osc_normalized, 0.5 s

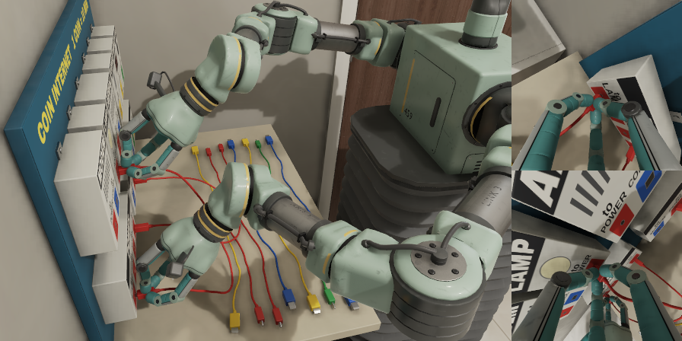R 677 117 1114, 75 5 -66, -66 -5 -75, 5, tips 0 -4 144, 11 7 145, -12 8 145. L 662 249 955, 69 7 -72, 71 6 70, 4, tips 0 3 143, 11 -8 145, -11 -8 145. Base. Camera 556 708 1504, -12 -80 -58, -99 15 0

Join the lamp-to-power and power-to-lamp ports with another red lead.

[0.000, 0.000, 0.000, 0.000, 0.000, 0.000, 1.00, 0.000, 0.000, 0.000, 0.000, 0.000, 0.000, 0.000, 0.000, 0.000, 0.004, 0.001, 0.001, 0.000, 0.000, 0.000, 0.92, 0.000, -0.036, -0.023, 0.033, 0.014, 0.029, -0.034, 0.017, 0.020, 0.000, 0.000, 0.000]
